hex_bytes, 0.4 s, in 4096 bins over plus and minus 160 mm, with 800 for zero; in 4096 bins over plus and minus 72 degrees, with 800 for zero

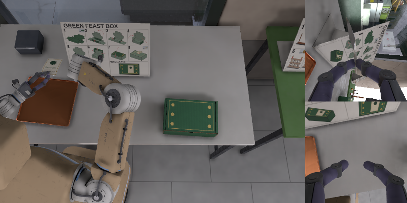R -214 1081 477, 5 98 17, 97 -1 -23, 27, tips 0 -22 146, 0 21 147. L -494 1137 549, 64 12 75, 1 -99 15, 0, tips 0 6 146, 0 -7 147. Base. Camera 1297, 1 94 34, 100 -1 0

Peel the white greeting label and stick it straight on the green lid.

800800800800800800C928008008008008008002A27D491D81A7A5801FFF800800800800800800800800800
